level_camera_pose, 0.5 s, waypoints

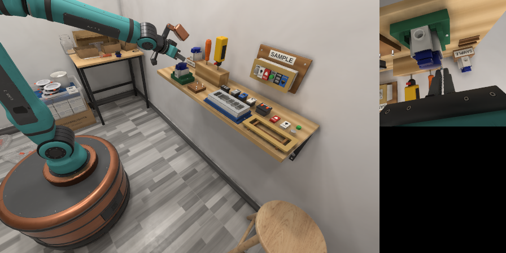R -28 331 897, 65 56 51, -62 0 78, 6. Base. Camera 1290, 2 67 74, 100 -4 0
R493583474565556551438500578006 B500500500

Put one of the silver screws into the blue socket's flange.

R493584474565556551438500578006
